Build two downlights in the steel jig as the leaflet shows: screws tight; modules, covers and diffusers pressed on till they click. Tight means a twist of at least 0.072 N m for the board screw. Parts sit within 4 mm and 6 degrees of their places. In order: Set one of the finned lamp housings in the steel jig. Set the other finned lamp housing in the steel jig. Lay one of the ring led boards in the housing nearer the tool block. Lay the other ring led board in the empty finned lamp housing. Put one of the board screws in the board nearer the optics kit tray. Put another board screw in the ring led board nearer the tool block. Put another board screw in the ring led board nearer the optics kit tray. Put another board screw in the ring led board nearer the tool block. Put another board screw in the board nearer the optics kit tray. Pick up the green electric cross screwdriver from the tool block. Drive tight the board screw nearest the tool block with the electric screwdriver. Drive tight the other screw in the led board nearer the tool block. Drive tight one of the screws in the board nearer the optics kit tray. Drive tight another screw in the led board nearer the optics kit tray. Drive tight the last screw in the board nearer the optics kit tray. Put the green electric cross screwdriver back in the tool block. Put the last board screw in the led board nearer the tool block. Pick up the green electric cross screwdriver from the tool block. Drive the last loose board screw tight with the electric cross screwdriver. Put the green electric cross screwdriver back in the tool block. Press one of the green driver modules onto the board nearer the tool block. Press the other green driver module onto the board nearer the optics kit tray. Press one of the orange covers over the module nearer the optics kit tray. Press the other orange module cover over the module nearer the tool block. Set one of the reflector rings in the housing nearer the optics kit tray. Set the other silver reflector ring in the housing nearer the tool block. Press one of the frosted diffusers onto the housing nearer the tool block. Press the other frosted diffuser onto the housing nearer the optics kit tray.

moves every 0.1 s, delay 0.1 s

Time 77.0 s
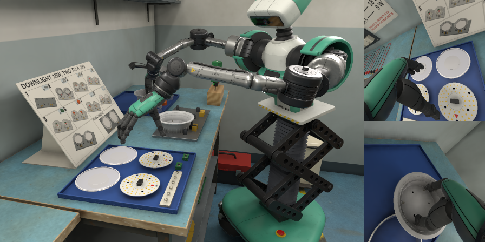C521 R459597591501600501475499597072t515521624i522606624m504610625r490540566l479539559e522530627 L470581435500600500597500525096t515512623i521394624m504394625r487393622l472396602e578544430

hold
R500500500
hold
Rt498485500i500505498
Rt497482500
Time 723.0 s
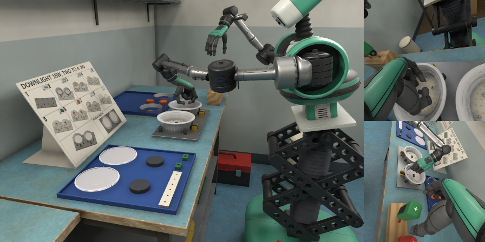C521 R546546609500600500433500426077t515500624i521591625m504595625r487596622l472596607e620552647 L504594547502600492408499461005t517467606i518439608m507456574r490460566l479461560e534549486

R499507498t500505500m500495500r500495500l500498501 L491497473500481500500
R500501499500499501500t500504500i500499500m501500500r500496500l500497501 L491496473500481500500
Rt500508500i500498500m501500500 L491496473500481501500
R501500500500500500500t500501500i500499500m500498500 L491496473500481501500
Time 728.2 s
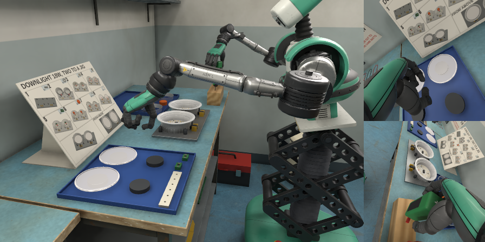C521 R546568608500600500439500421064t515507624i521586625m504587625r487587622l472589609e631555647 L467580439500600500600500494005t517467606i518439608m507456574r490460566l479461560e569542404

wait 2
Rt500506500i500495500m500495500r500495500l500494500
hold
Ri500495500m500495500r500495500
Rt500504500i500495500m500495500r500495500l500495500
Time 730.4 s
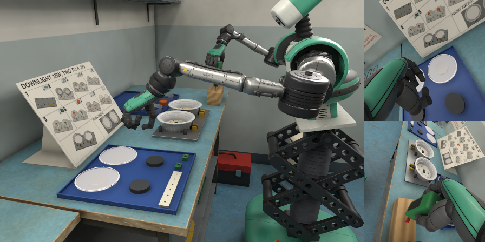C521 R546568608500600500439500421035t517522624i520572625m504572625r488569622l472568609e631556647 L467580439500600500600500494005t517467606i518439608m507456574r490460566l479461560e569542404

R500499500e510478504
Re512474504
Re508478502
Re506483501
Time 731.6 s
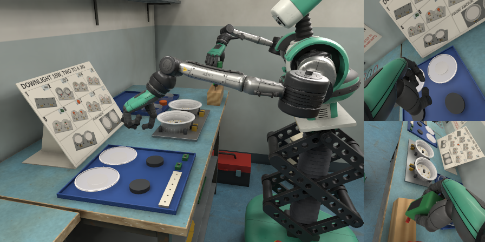C521 R546568608500600500439500421035t516522624i520572625m504572625r488569622l472568609e637540648 L467580439500600500600500494005t517467606i518439608m507456574r490460566l479461560e569542404

Re503496499
Re502494500 Le500500499
hold
hold
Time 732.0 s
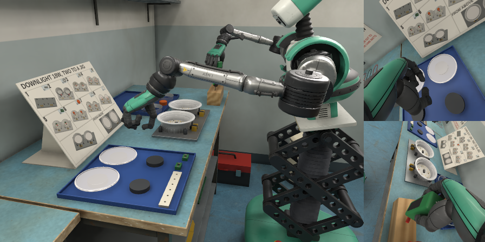C521 R546568608500600500439500421035t516522624i520572625m504572625r488569622l472568609e637539648 L467580439500600500600500494005t517467606i518439608m507456574r490460566l479461560e569542404

hold
Rt501545480e500500501
Re502499499
hold
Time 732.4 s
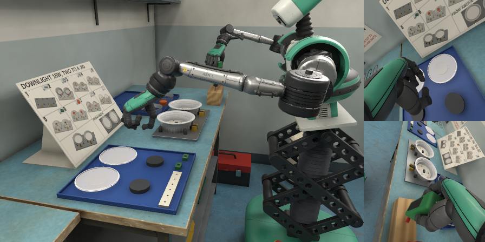C521 R546568608501600500439500421035t516522624i520572625m504572625r488569622l472568609e637538648 L467580439500600500600500494005t517467606i518439608m507456574r490460566l479461560e569542404

Re502499499
Re502499499
hold
Re500499500
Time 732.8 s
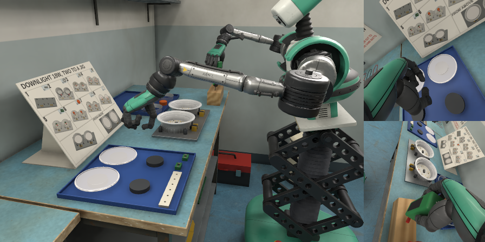C521 R546568608501600500439500421035t515522624i520572625m504572625r487569622l472568609e637538648 L467580439500600500600500494005t517467606i518439608m507456574r490460566l479461560e569542404

hold
R500498500
R500491500
R500482500
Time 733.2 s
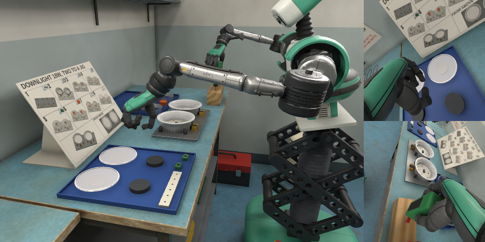C521 R546568608501600500439500421035t515522624i520572625m504572625r487569622l472568609e637537648 L467580439500600500600500494005t517467606i518439608m507456574r490460566l479461560e569542404

R500470499500500501500
R500460498
R494458489500502500500
R487464478500505500500
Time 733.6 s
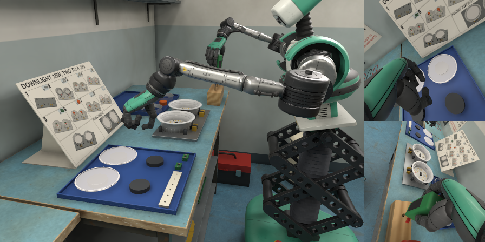C521 R546560608500600500439500421035t515522624i520572625m504572626r487569622l472568609e635536648 L467580439500600500600500494005t517467606i518439608m507456574r490460566l479461560e569542404

R478479466500507500500
R472492459500508500500
R470499455500509500500e463492494
R470500454499510500500
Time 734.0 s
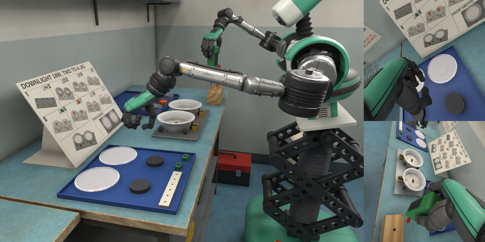C521 R538548596501600500432501426035t515522624i520572625m504572626r487569622l472568609e621534647 L467580439500600500600500494005t517467606i518439608m507456574r490460566l479461560e569542404

R470500454499510500500
R470500454500510501500
R470500455500509501500
R470501455499509501500e461488478
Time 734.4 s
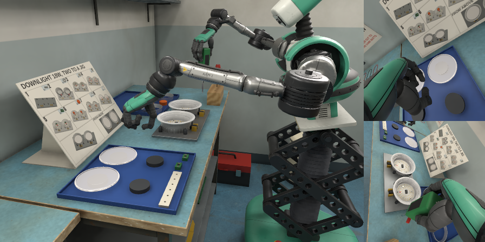C521 R525548577501600500423501437035t515522624i520572625m504572626r487569622l472568609e604530642 L467580439500600500600500494005t517467606i518439608m507456574r490460566l479461560e569542404

R470500454499510500500
R470501455500510500500
R472506458500509501500
R475512462500508501500
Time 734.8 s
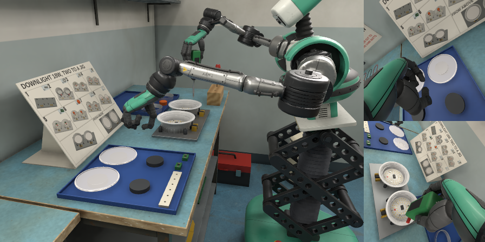C521 R513549558502600499415501448035t515522624i520572625m504572626r487569622l472568609e587525631 L467580439500600500600500494005t517467606i518439608m507456574r490460566l479461560e569542404

R483518474500506501500
R491522487e492505493
R497516496e499504500
Re500501500
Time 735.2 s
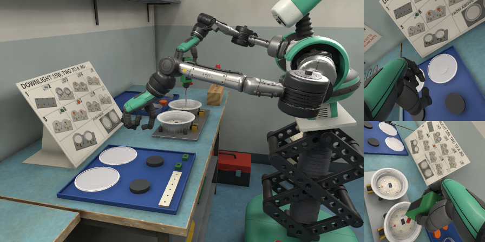C521 R505555546502600499411501455035t515522624i520572625m504572626r487569622l472568609e578526623 L467580439500600500600500494005t517467606i518439608m507456574r490460566l479461560e569542404

hold
hold
hold
R501500500
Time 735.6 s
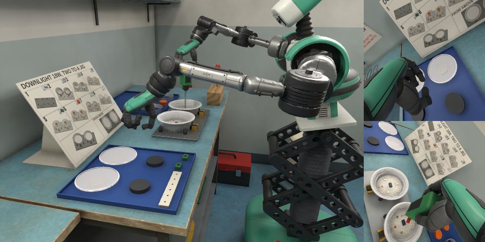C521 R505558546501600499411500455035t515522624i520572625m504572626r487569622l472568609e578526623 L467580439500600500600500494005t517467606i518439608m507456574r490460566l479461560e569542404

R503501499
R505502498
R505502497
R505503498
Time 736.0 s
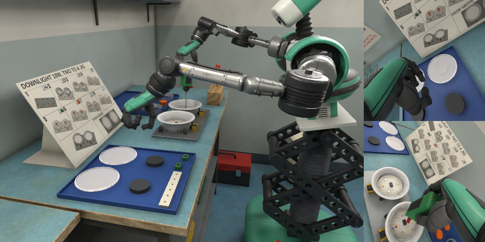C521 R506559545501600499411500455035t515522624i520572625m504572626r487569622l472568609e578526624 L467580439500600500600500494005t517467606i518439608m507456574r490460566l479461560e569542404

R504503498
R502502499
R501501499
R500501500
